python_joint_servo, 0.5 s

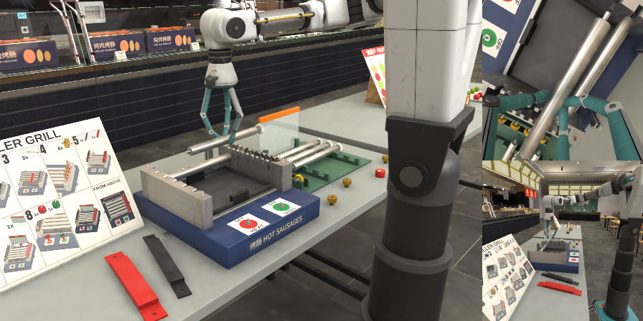R joints 72 44 -86 107 75 -87 72, 554 -182 963, -1 -1 -100, 99 -15 0, 12, tips 0 -26 198, 5 4 199, -4 4 199. Torso joints 490. Base. Camera -140 641 1326, 57 -73 -37, -80 -61 -2
arm.servo_j([1.259, 0.769, -1.495, 1.872, 1.309, -1.513, 1.253])
arm.gripper.move(0.012)
arm.move_thumb(0.000, -0.026, 0.198)
arm.move_index(0.005, 0.004, 0.199)
arm.move_middle(-0.004, 0.004, 0.199)
torso.move(0.490)
base.move(0.000, 0.000, 0.000)

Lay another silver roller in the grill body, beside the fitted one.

arm.servo_j([1.244, 0.631, -1.517, 1.768, 1.277, -1.487, 1.294])
arm.gripper.move(0.018)
arm.move_thumb(0.000, -0.011, 0.194)
arm.move_index(-0.014, -0.008, 0.190)
arm.move_middle(0.015, -0.009, 0.189)
